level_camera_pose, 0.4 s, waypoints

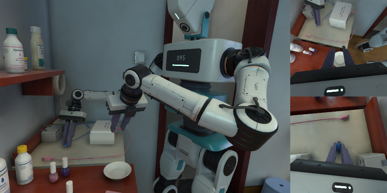R -387 416 782, -5 89 -45, -99 0 12, 18. L -96 246 603, -29 82 50, 86 0 51, 30. Base. Camera 436, 1 19 98, 100 -5 0
R403604446495589455401500512018 L476562401471582550586500551030 B500500500

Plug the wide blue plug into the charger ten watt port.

R400599449490585448410514541008
